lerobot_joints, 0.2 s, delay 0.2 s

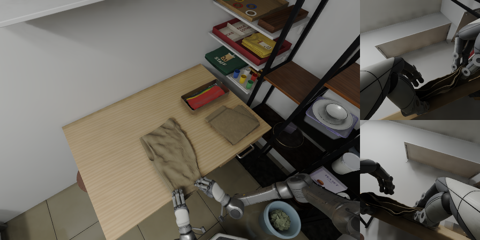R joints 22 31 -79 75 -94 -65 151, 542 -56 28, 82 37 -44, 47 0 88, 0, tips 16 39 135, 26 54 136, 7 56 136, -11 52 132. L joints 19 27 -72 67 -106 -65 157, 553 53 21, 86 -37 -36, -38 0 -92, 45, tips 13 -20 134, 25 -81 135, 6 -81 135, -12 -81 131. Torso joints 829. Base. Camera 366 203 1087, 45 -33 -83, -57 -82 2
{"right_j1.pos": 21.8, "right_j2.pos": 31.4, "right_j3.pos": -79.0, "right_j4.pos": 75.1, "right_j5.pos": -94.3, "right_j6.pos": -65.0, "right_j7.pos": 151.1, "right_grip.pos": 0, "right_thumb_x.pos": 16.5, "right_thumb_y.pos": 38.6, "right_thumb_z.pos": 135.1, "right_index_x.pos": 25.7, "right_index_y.pos": 53.9, "right_index_z.pos": 135.7, "right_middle_x.pos": 7.3, "right_middle_y.pos": 55.5, "right_middle_z.pos": 136.2, "right_ring_x.pos": -11.0, "right_ring_y.pos": 51.9, "right_ring_z.pos": 131.7, "left_j1.pos": 19.3, "left_j2.pos": 27.2, "left_j3.pos": -71.9, "left_j4.pos": 66.9, "left_j5.pos": -106.1, "left_j6.pos": -64.8, "left_j7.pos": 157.5, "left_grip.pos": 43, "left_thumb_x.pos": 13.5, "left_thumb_y.pos": -19.5, "left_thumb_z.pos": 134.0, "left_index_x.pos": 25.1, "left_index_y.pos": -80.9, "left_index_z.pos": 135.1, "left_middle_x.pos": 6.2, "left_middle_y.pos": -80.7, "left_middle_z.pos": 135.4, "left_ring_x.pos": -11.6, "left_ring_y.pos": -81.5, "left_ring_z.pos": 131.3, "t1.pos": 829.1, "forward.pos": 0.0, "left.pos": 0.0, "turn_left.pos": 0.0}

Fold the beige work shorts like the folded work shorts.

{"right_j1.pos": 21.8, "right_j2.pos": 31.4, "right_j3.pos": -79.0, "right_j4.pos": 75.2, "right_j5.pos": -94.2, "right_j6.pos": -65.0, "right_j7.pos": 151.1, "right_grip.pos": 0, "right_thumb_x.pos": 20.5, "right_thumb_y.pos": 71.5, "right_thumb_z.pos": 121.1, "right_index_x.pos": 20.4, "right_index_y.pos": 36.2, "right_index_z.pos": 128.1, "right_middle_x.pos": 5.6, "right_middle_y.pos": 45.6, "right_middle_z.pos": 131.0, "right_ring_x.pos": -11.0, "right_ring_y.pos": 51.8, "right_ring_z.pos": 131.6, "left_j1.pos": 19.2, "left_j2.pos": 27.5, "left_j3.pos": -71.8, "left_j4.pos": 67.8, "left_j5.pos": -106.0, "left_j6.pos": -64.7, "left_j7.pos": 156.9, "left_grip.pos": 31, "left_thumb_x.pos": 14.9, "left_thumb_y.pos": -25.8, "left_thumb_z.pos": 134.0, "left_index_x.pos": 25.1, "left_index_y.pos": -74.6, "left_index_z.pos": 135.1, "left_middle_x.pos": 6.2, "left_middle_y.pos": -72.7, "left_middle_z.pos": 135.4, "left_ring_x.pos": -11.6, "left_ring_y.pos": -73.3, "left_ring_z.pos": 131.2, "t1.pos": 829.1, "forward.pos": 0.1, "left.pos": 0.0, "turn_left.pos": 0.0}
